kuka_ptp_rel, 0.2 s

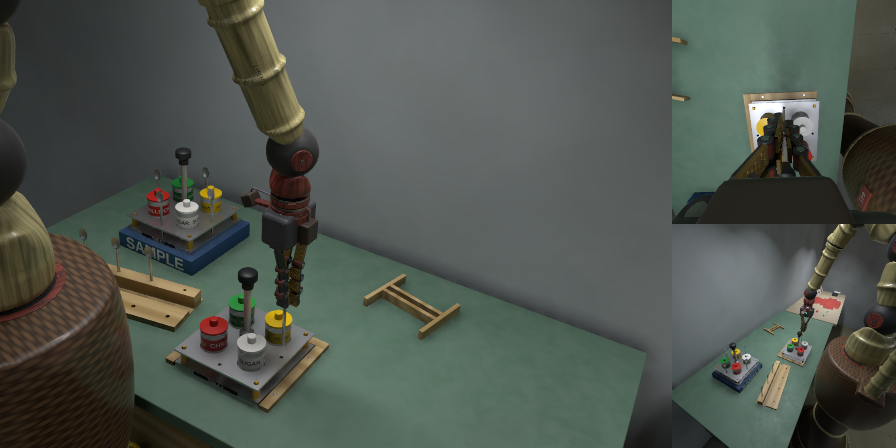R joints 25 8 43 105 0 23 54, 432 -189 184, 0 0 -100, -98 -17 0, 3. Torso joints 387. Base. Camera -297 -838 896, 69 52 -50, 64 -77 8

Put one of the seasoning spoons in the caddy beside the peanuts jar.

PTP_REL {A1 -0.16, A2 0.87, A3 0.55, A4 -0.38, A5 0.01, A6 -1.03, A7 0.15}
GRIP(0.2)
